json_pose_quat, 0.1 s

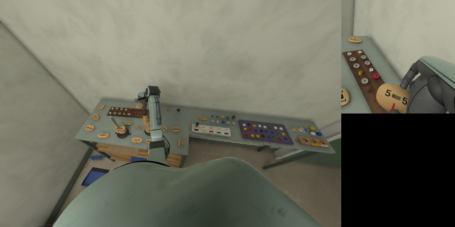R 687 -247 191, 5 23 -97, 98 -22 -1, 28, tips 22 24 129, 22 88 131, 8 53 76, -13 51 67. Base. Head -40 54. Camera 87 -47 886, 46 -38 -81, -64 -77 0
{"arm": {"position": [0.687, -0.247, 0.191], "rotation": [0.076, -0.775, -0.621, -0.091], "gripper": 0.028, "thumb": [0.022, 0.024, 0.129], "index": [0.022, 0.088, 0.131], "middle": [0.008, 0.053, 0.076], "ring": [-0.013, 0.051, 0.067]}, "base": [0.000, 0.000, 0.000], "head": [-0.691, 0.936]}

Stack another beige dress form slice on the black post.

{"arm": {"position": [0.702, -0.197, 0.226], "rotation": [0.072, -0.809, -0.575, -0.100], "gripper": 0.013, "thumb": [0.022, 0.029, 0.128], "index": [0.023, 0.084, 0.129], "middle": [0.008, 0.053, 0.077]}}
